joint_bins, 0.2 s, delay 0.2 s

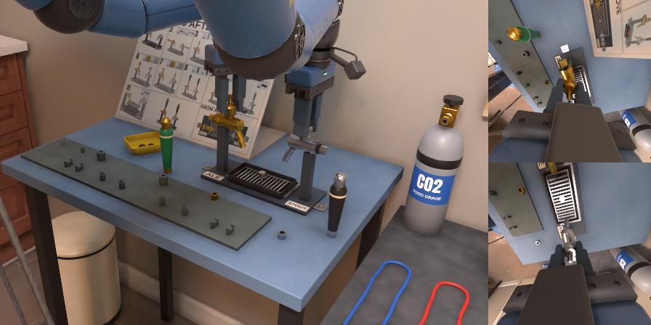R joints -13 39 56 0 -95 -75, 642 -90 1000, 0 0 -100, 100 -4 0, 25. L joints -14 39 55 0 -95 75, 642 81 1002, 0 1 -100, 88 -48 0, 25. Torso joints 831. Base. Camera -143 -435 1360, 76 46 -46, 54 -84 4

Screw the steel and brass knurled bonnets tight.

128 127 129 128 128 219 1 128 128 128 128 128 37 1 128 128 128 128
